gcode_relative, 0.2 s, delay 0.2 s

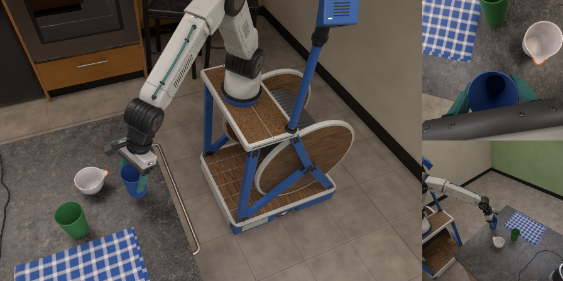R 804 377 106, 33 15 -93, 42 -91 0, 71. Camera 816 959 938, -26 -59 -77, -93 38 3

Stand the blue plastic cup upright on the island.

G91 G1 X1.0 Y-22.4 Z-0.1 A0.0 B0.0 C-1.5 S68.0
